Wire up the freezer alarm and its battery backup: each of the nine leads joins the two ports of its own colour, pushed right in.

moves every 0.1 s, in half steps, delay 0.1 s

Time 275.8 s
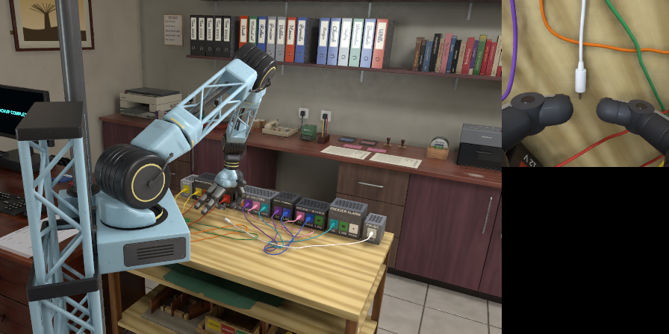C517 R482670652493600495417492444020t500477658i530624657m500520660r470625657e503520574

R512528484500498500500t500502500
R517544479500496500500t500504499i500498502m500496498r500498502
R515548479t500502500i500500499m500498500r500499500
R510546485t500502499i500499500m500497499r500499501
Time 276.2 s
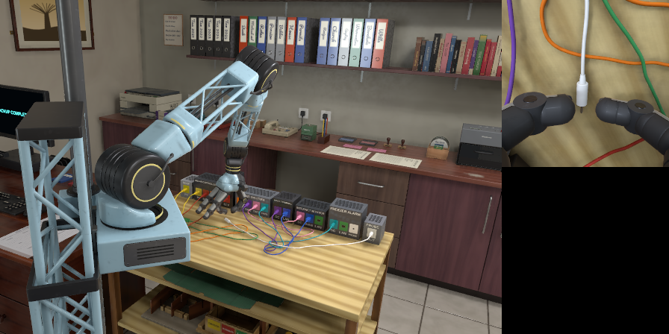C517 R484677649493600495418491443015t500480657i530624658m500518659r470625657e505524575

R508538490t500500501i500501499m500500501r500501499
R503530495t500501500i500503497m500499500r500502498
R499520498t500503499i500502499m500495498r500499501
R500510500t500501500i500505496m500500501r500503497
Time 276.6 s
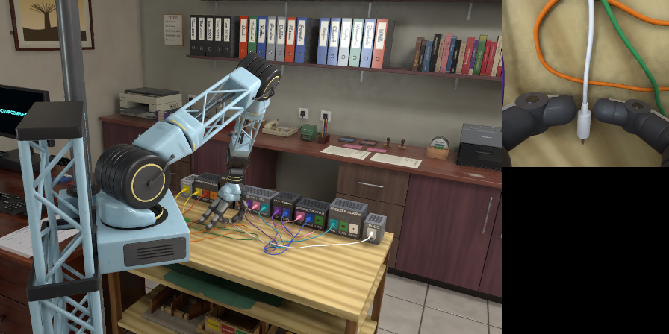C517 R486684647493600495418491443013t500480658i530621660m500517659r470622659e506528576

Rt500500501i500504496
Ri500503497r500504497
R499502498t500498502r500504497
Rt500500501m500498500r500502498
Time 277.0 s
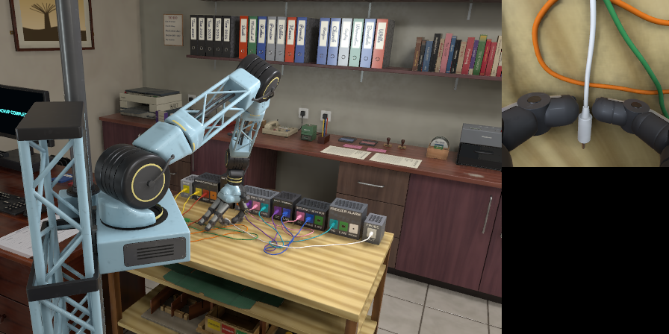C517 R486685647493600495418492443011t500482657i530624657m500517660r470624658e506528577

Rt500504501m500495500
hold
Rt500504501m500495500
Rt500503501m500495500
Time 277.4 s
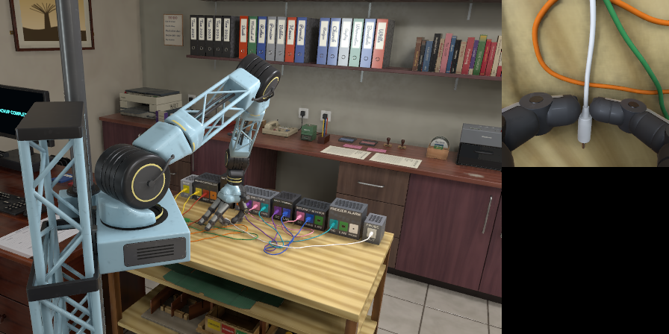C517 R486685647493600495418492443004t500485657i530625657m500512660r470623659e506528577

Rt500503501m500495500
Rt500499500m500498499r500502498
Rt500502499i500496503m500494497r500500499
Rt500504498i500493506m500491495r500496503
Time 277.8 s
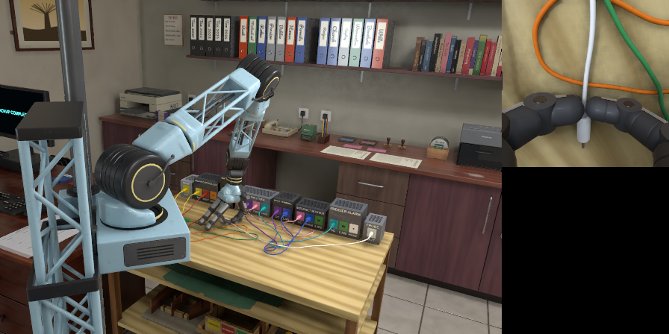C517 R486685647493600495418492443001t500486658i530625657m500510661r470622659e506528577

Rt500505498i500492506m500491495r500493506
Ri500492506r500493505
R499496498i500492506r500495504
R499488498t500503499i500492505m500494497
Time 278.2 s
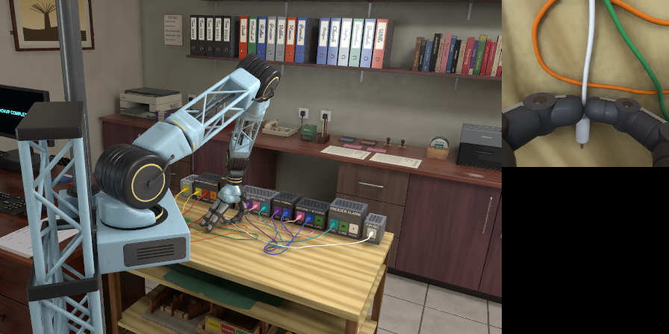C517 R486685647493600495418492443000t500487657i530616663m500509660r470613666e506528577

R500478500i500492505m500495497r500498501
R500468500i500493505r500500499
R500460500r500500499
R499458498i500495503r500497502
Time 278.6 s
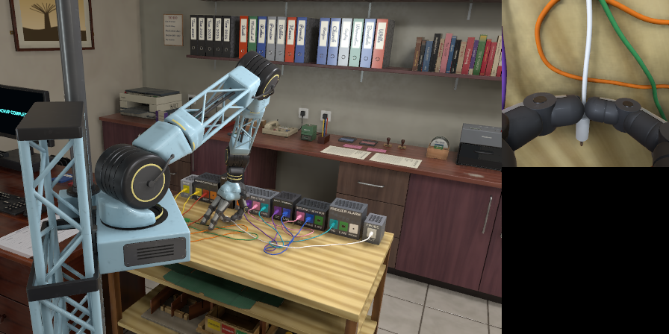C517 R486680647493600495418492443000t500486657i530607670m500509661r470609669e506524574

R499472498r500493504
R500488500
hold
hold
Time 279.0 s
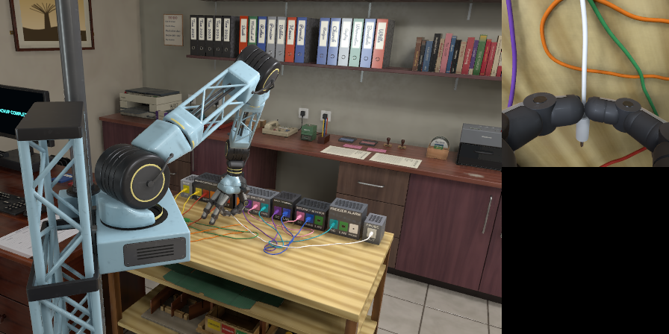C517 R485675647493600495418492443000t500486657i530602673m500509661r470604672e506521573

R507482496501502502500t500502499i500501500m500496497
R515464494501506502500i500503499r500502499
R526444491500512500500i500503498
R532436487500516500500m500496498r500503498
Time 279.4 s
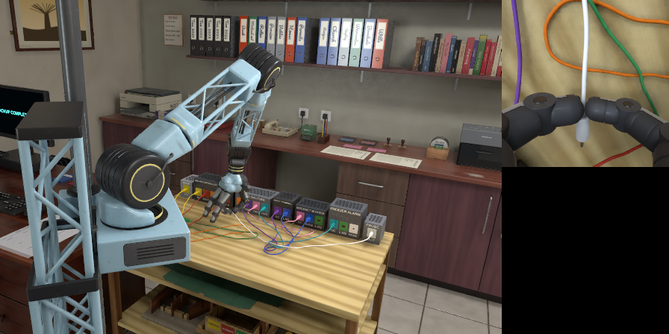C517 R488671646492600496417491445000t500486657i530604672m500510660r470604672e507517569

R551434480500520500500i500502498
R571438470501524502500i500502499m500495498
R586450466501524502500
R593464462501524502500
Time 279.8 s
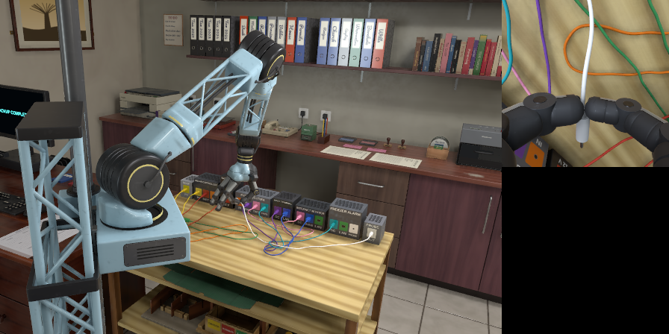C517 R499657642492600497409491458000t500486657i530607670m500510661r470606670e510509558

R597482461499526502500
R600492458499526502500
R600500458500526500500
R600500458502524499500
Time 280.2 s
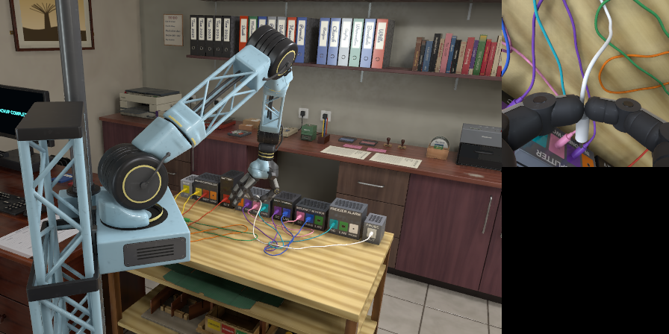C517 R519654633490599499404490475000t500486658i530607670m500509661r470606670e517508547

R600500458500524500500
R600500456500524500500
R600500458502526499500
R600498458502526499500
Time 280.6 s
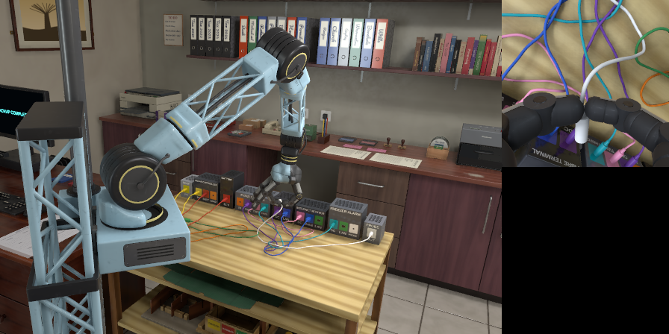C517 R537654626490599501401490491000t500486658i530607670m500509661r470606670e522509541

R600500458500526500500
R600500458500524500500
R599500459502524499500
R600500458501524498500
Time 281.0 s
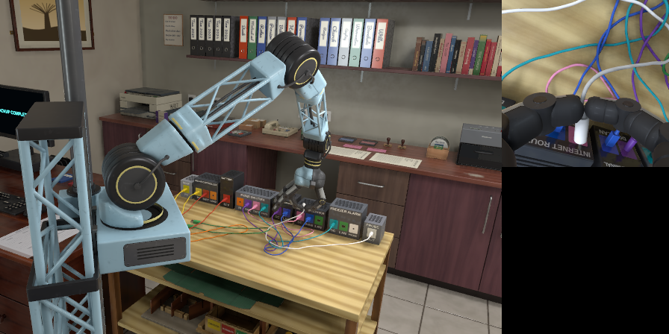C517 R558654617490599503401489509000t500486658i530607670m500509661r470606670e529512533

R599508460501524498500
R598516465500526500500
R593532470500526500500
R590542480502522499500t500503499i500498501m500495497r500499501
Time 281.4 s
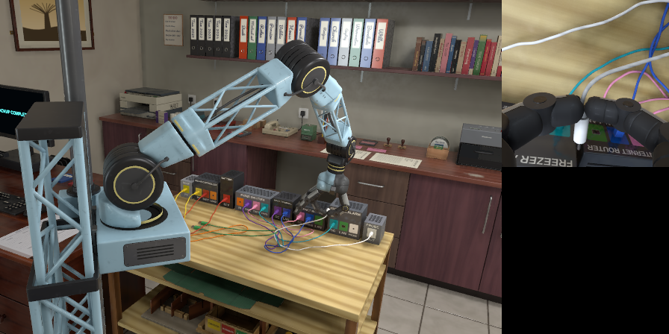C517 R579656609491599506404489526000t500486658i530607670m500509661r470606670e535517528

R572552489501518498500i500497502r500497502
R557554497501512498500
R538552502499506498500i500499500m500494497r500499500
R528548505r500501499
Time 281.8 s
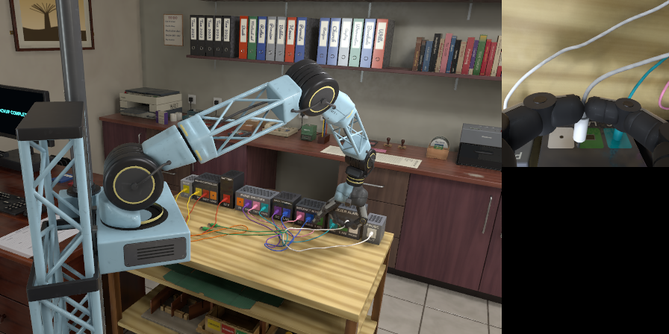C517 R596667607491599507409489539000t500486658i530604672m500509661r470604672e542532529

R520538505r500501499
R514526505t500502499i500501500m500496498r500501500
R507512502i500502499r500501500
R502504501r500502499
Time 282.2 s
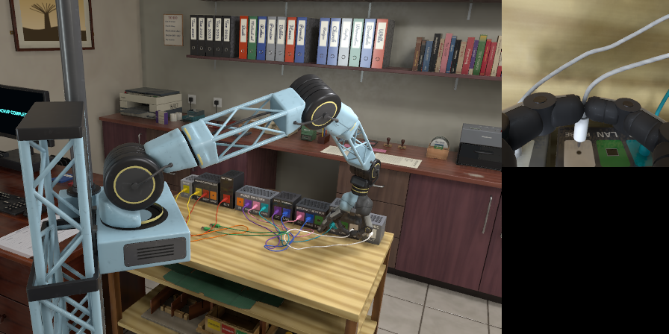C517 R599674607492599507409490540000t500486658i530605671m500509661r470605671e544538531

hold
R500500500502502499500
hold
R499498498500500500500
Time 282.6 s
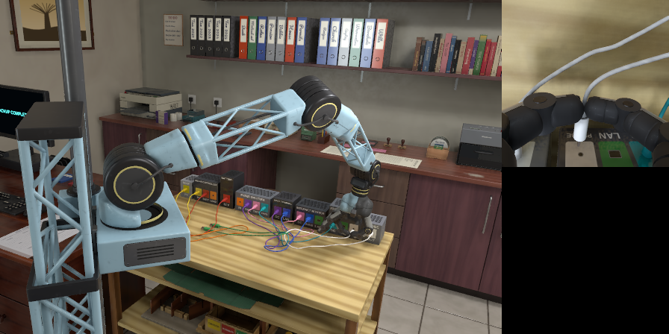C517 R600674608492599507409490540000t500486658i530606670m500509661r470606670e544538531

hold
hold
R503498510499496502500
R505496519499494502500
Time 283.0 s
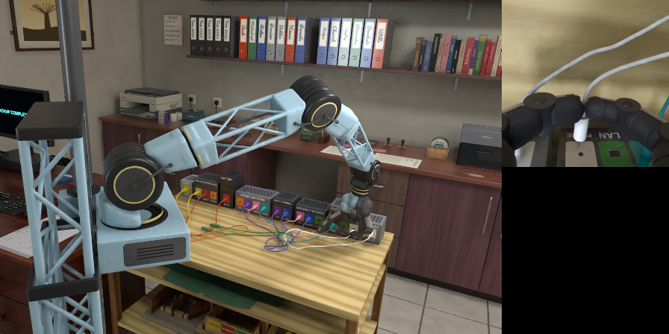C517 R600674607492599507409490540000t500486658i530606670m500509661r470607670e544539531

R506500521499494502500
R506506513
R504506507
hold
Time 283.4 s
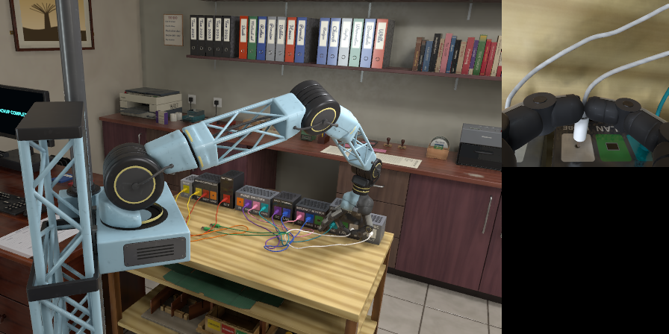C517 R601674611490599506408488537000t500486658i530606670m500509661r470607670e544542533

hold
hold
hold
R501502502502500499500
R503504503
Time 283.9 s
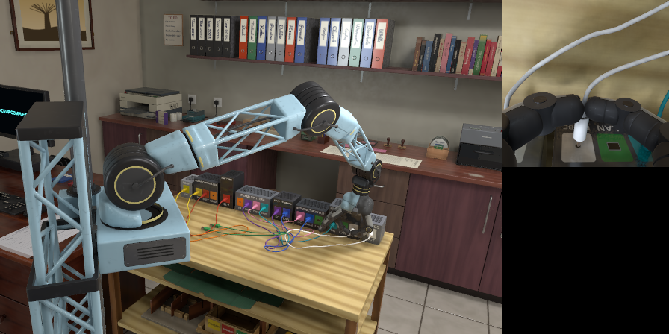C517 R601675611490599506408489537000t500486658i530606670m500509661r470607670e544543534

R504506505
R505504509498498501500
R505502509496496501500
R502500508t500503499i500501500m500495497
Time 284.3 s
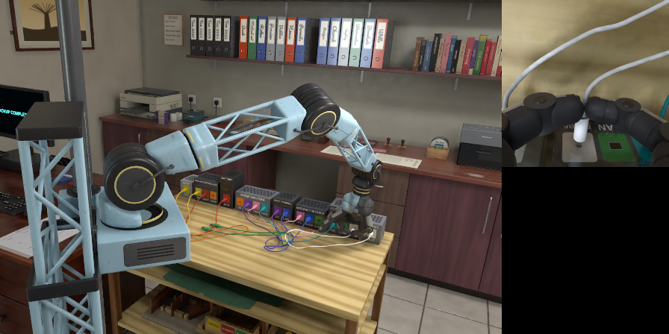C517 R602676613490599506408488536000t500486658i530606670m500509661r470607670e544545535

Rt500503498i500499501m500495497r500499501
Rt500504498i500496502m500494497r500496503
Ri500493504r500493504
Rt500505497m500492495r500495503
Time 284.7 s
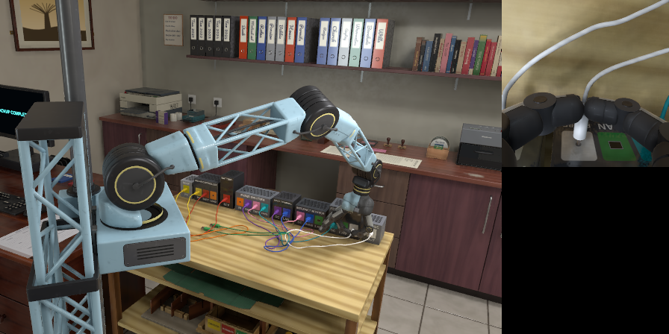C517 R602676613490599505407489536000t500486658i530605671m500509660r470606671e544546536

R504500505i500502499r500501499
R505500509498498501500t500506497i500507496m500491495r500506496
R506498513t500507496i500508495m500490494r500508495
R504496514498496501500i500506496m500489494
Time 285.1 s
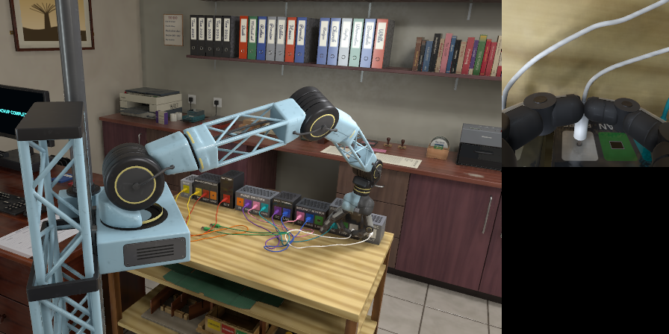C517 R602676613489599505407488535000t500487658i530604672m500508660r470604672e544547537

R504494515m500488493r500504498
R504496515t500508496
R505496519t500508495m500487492
R506496523t500509495i500499501m500486492r500499501
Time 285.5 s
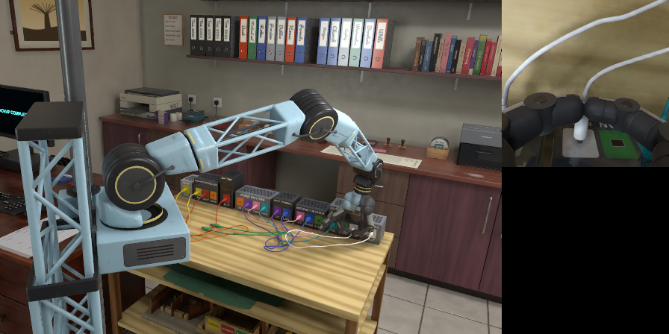C517 R603676614489599503407488534000t500487658i530610668m500509660r470610668e544548538

R507496527
R509496533t500509494i500498501m500485490r500498501
R509496539
R510496543t500510493i500498501m500483489
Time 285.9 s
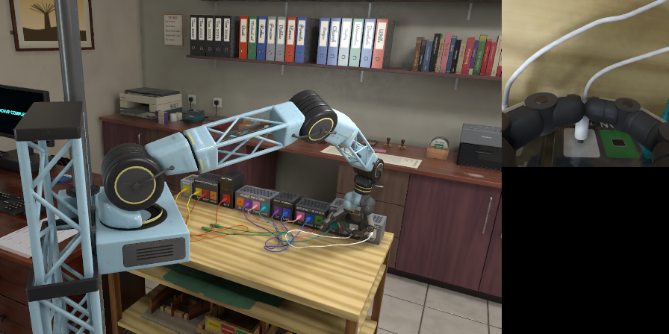C517 R603676614488599503407488535000t500487658i530609669m500509660r470609669e544549539

Ri500498501r500498501
Rt500511493i500498502m500482488r500497502
R510496543
Rt500512492i500498502m500480487r500497502
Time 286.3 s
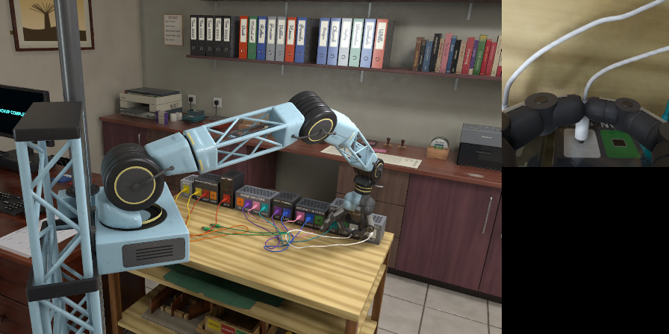C517 R603676614488599502407488535000t500487658i530606670m500509660r470606671e544550539

R509496541
R505494526i500498501m500479486r500497501
R499494513
R498496507t500513491m500478485r500498501
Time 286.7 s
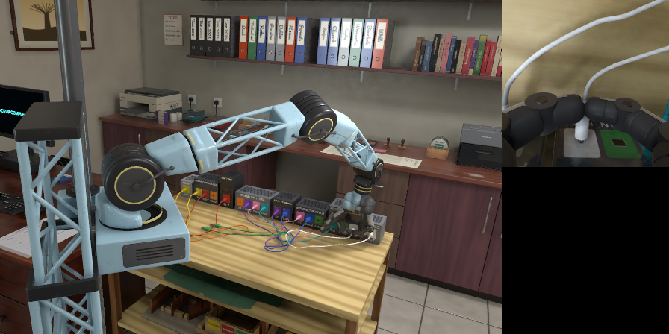C517 R603676614489599503407488535000t500487658i530604672m500509660r470604672e544549538

R497496505t500514490i500498501m500478484r500498501
R499496504
Rt500515490i500496502m500477483r500497501
R502496508
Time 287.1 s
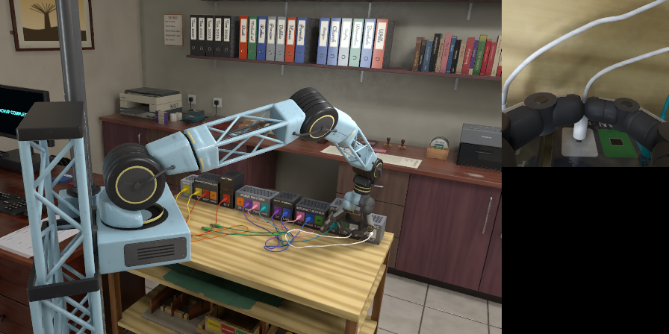C517 R602675614489599503407489534000t500487658i530602673m500508660r470601673e544547538

R504496515t500516489i500496502m500475482r500498501
R506496529
R507492542501500498500t500517488i500497501m500474480r500498502
R507492550
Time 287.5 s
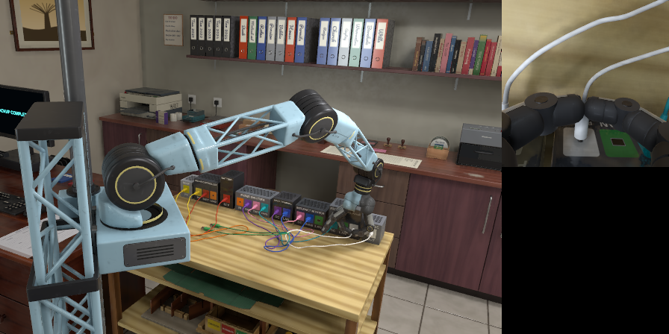C517 R603676614488599502407488534000t500487658i530599675m500509661r470598674e544549539

R512492551i500497501r500497501
R512490553t500518488m500472480
R510492553
R502506506500500500500 B500500500
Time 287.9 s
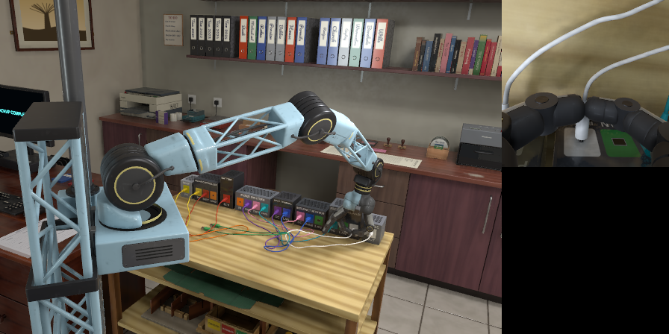C517 R603676614488599502407489536000t500488658i530595676m500509661r470596675e543550540

hold
R502506506
hold
R502506508
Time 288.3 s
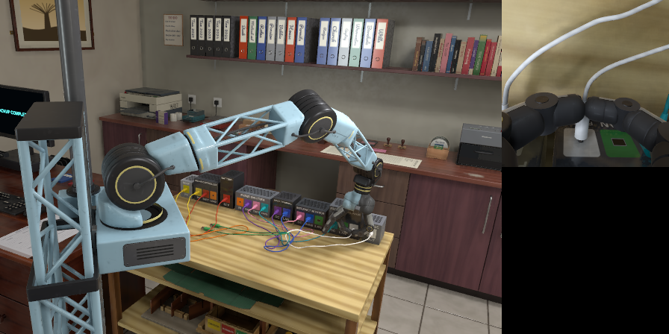C517 R603676614488599502407489536000t500488658i530595676m500509661r470596675e544549539

R502506501t500516489i500499501m500474482r500498501
R499506490t500513492m500479486
R493508475t500511493m500482489
R488510462t500509494m500484490
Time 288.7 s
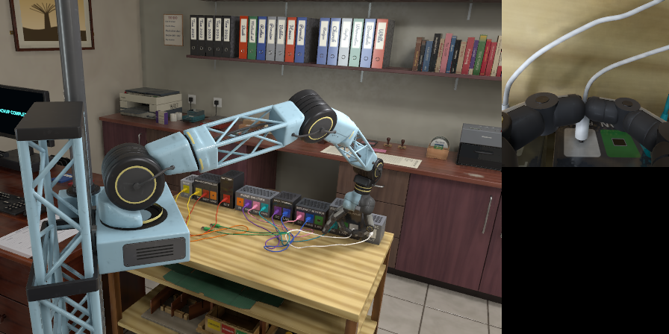C517 R603676614489599502407489536000t500488658i530595676m500509661r470596675e544547538

R485510454t500508495m500486492
R486508458t500507496m500488493
R488498472t500506496m500489494
R483498476502500499500
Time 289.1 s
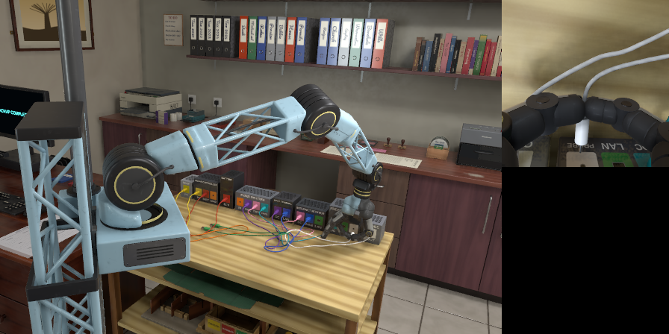C517 R600677606489599502407489536000t500488658i530594677m500508661r470595676e544543533

R485496477505502496500m500490494
R491496484507502496500
R496498493507502496500t500505497
Rm500490495
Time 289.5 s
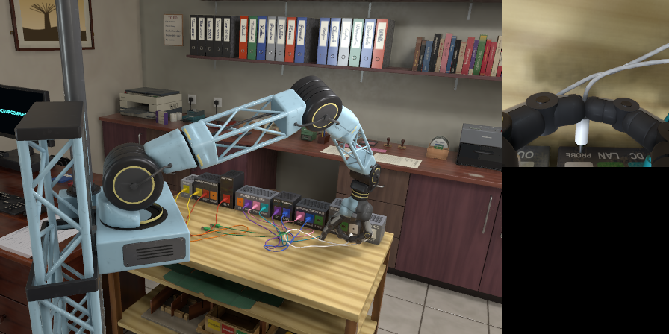C517 R598677602491599506408489537000t500488658i530594677m500508661r470595676e544537528

Rm500491495
Rt500503498m500494497
Ri500504498m500495497r500504499
Ri500508496r500507497
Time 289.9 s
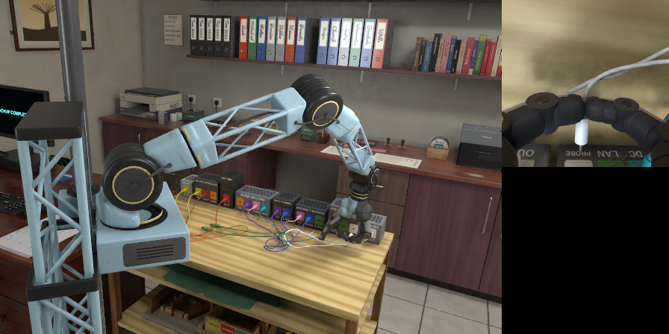C517 R598677602492599507408490537000t500488658i530594677m500508661r470595676e544537528

R502498508497500503500i500509495r500508496
R508494523491502505500i500508496r500507496
R511490534486504508500
R511488539486504508500i500503498r500504498
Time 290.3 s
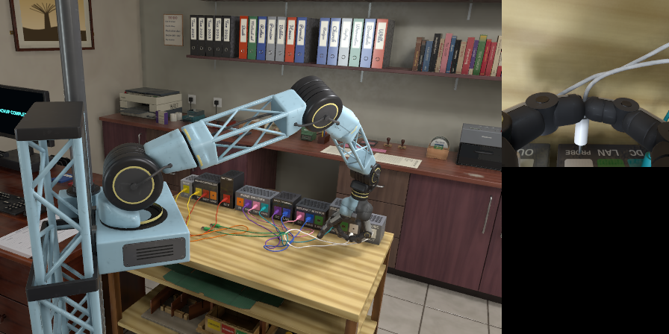C517 R599676605489599503408489538000t500488658i530604672m500508661r470604672e544541533

R508494529489502505500
R507500519494502502500r500501500
R506506513
R506506509i500501500
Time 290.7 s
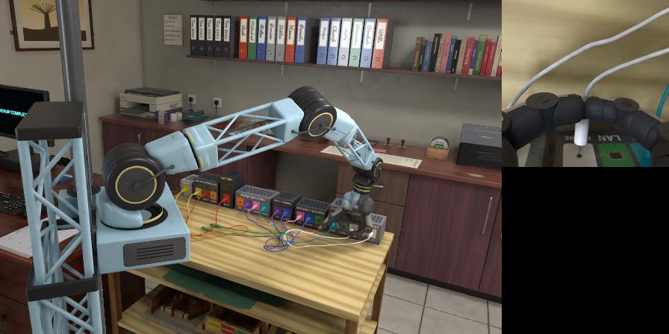C517 R600675610486599497409488541000t500488658i530606670m500508661r470607670e543548540

R504506507r500500499
hold
R501500502
hold
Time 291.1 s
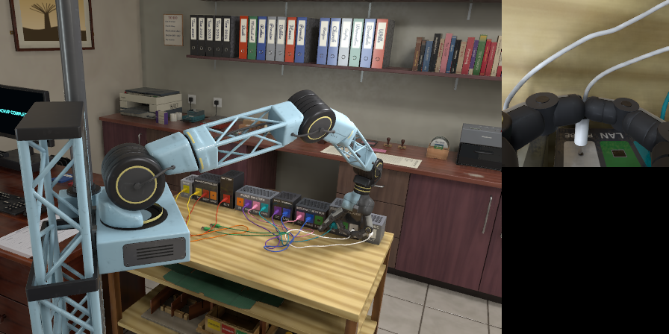C517 R601676611486599497409488541000t500488658i530607670m500508661r470606670e543549540

hold
R501500504
R502502506500498500500
R504502507503494497500
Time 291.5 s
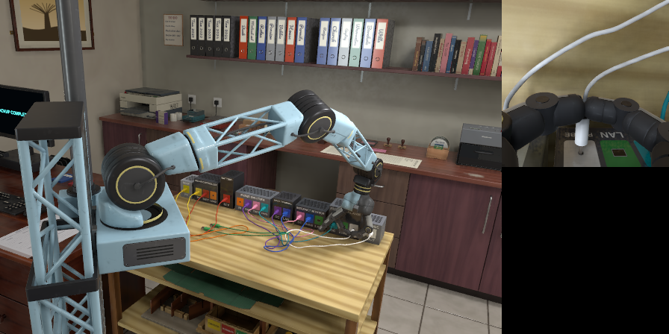C517 R601676612486599497409488541000t500488658i530607670m500508661r470607670e543549541

R505500509507492496500
R504496507507494496500i500499500m500494497r500498501
Rt500504497i500497501m500493496r500496503
R501498504502500499500t500505497i500495503m500492495r500495503
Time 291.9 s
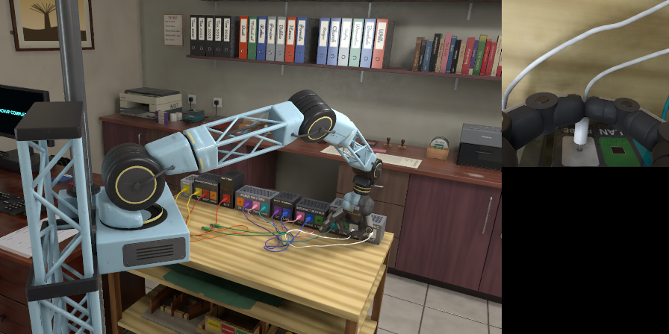C517 R602676613488599500408489536000t500488659i530606671m500509661r470606670e543548539

Ri500493504m500491495r500494504
Rt500507496i500495503m500488493r500495503
R504498507502498499500t500512492i500499500m500480487r500499501
R506496513504498499500t500518488i500499500m500473480r500499500
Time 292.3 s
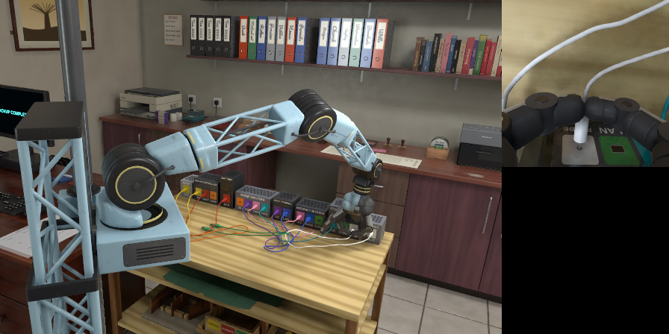C517 R602676613488599500408489536000t500488659i530600674m500508661r470600674e543548539

R506492515506496498500t500518487i500498501m500472479r500498501
R507488517i500497502r500496502
R505488519t500518487i500496502r500496502
R506492521
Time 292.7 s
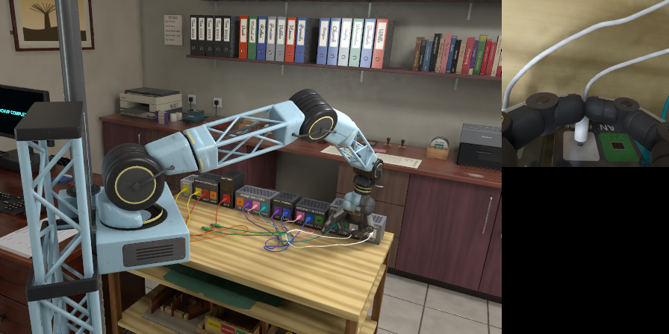C517 R603676613488599502407488535000t500488659i530598675m500508661r470598675e544548538

R506492523
R508492529503498497500
R509492533
R508492537
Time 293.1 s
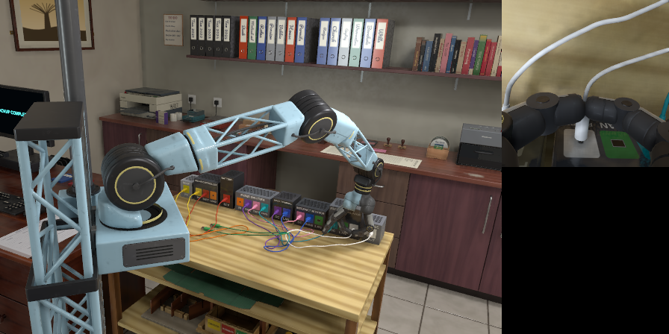C517 R603675614489599502407489534000t500488659i530595676m500509662r470596676e543549539

R508496537
R511496541
hold
R511496541
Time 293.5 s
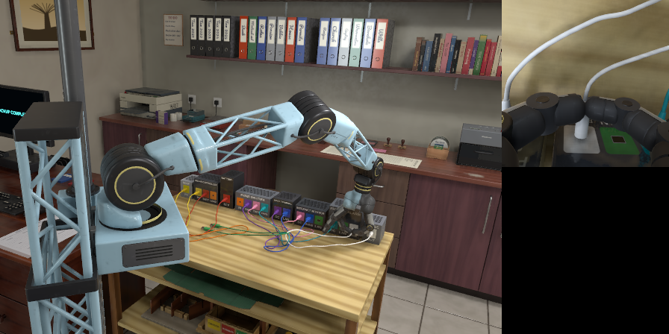C517 R603675615489599501407489535000t500488659i530595676m500509662r470596676e543550540

hold
R509496541
R509496539
R505498528
R502500516
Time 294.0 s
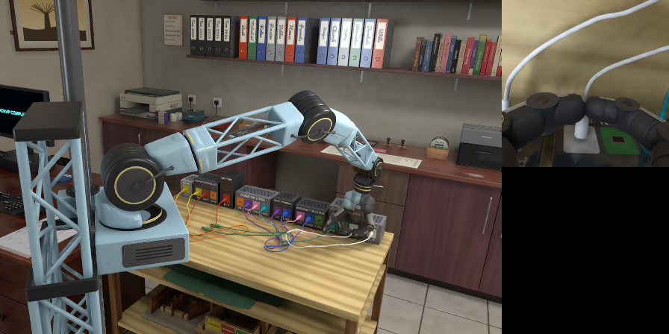C517 R603675615489599502407489535000t500488659i530595676m500509662r470596676e543550540

R503500510
R500500508
R498500509
R500500508
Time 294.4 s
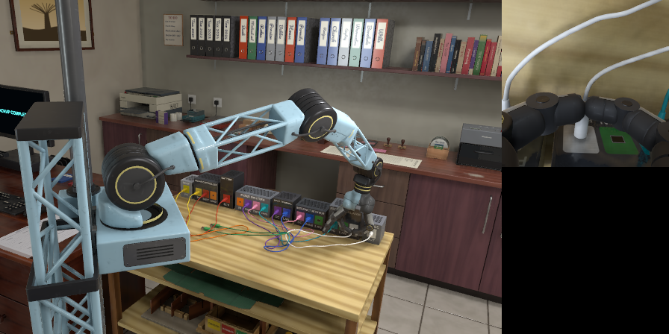C517 R603675615489599503407489534000t500488659i530595676m500509662r470596676e543548539

R504500514
R507500519
R508496529
R507492542
